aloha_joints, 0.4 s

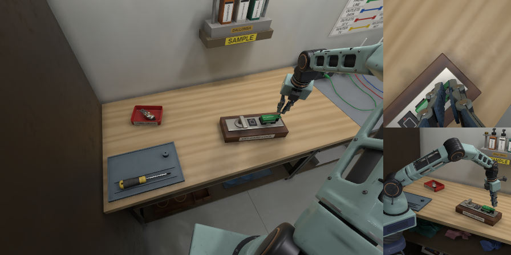R joints 35 54 39 81 -43 47 27, 661 -125 132, 20 -4 -98, -19 -98 0, 9. Torso joints 404. Base. Head 12 51. Camera -6 151 734, 61 13 -78, 21 -98 0
[0.611, 0.950, 0.684, 1.405, -0.756, 0.827, 0.468, 0.07, 0.404, 0.000, 0.000, 0.000, 0.210, 0.891]

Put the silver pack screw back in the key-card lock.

[0.607, 0.958, 0.676, 1.408, -0.761, 0.815, 0.474, 0.00, 0.404, 0.000, 0.000, 0.000, 0.208, 0.890]
